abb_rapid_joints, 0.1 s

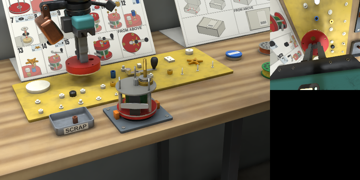R joints -20 21 83 0 75 -51, 819 277 78, 0 0 -100, -95 32 0, 17. Base. Camera -62 898 515, 66 -60 -45, -69 -73 -3
MoveAbsJ [-20.0,21.5,82.7,0.1,75.5,-51.1], vmax, fine, tool0;
g_MoveTo 16.7;
Set_base [0.0,0.0,0.0];

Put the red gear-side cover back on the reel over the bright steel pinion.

MoveAbsJ [-20.6,18.9,79.2,0.1,81.6,-50.5], vmax, fine, tool0;
g_MoveTo 8.9;
Set_base [0.1,0.0,0.0];
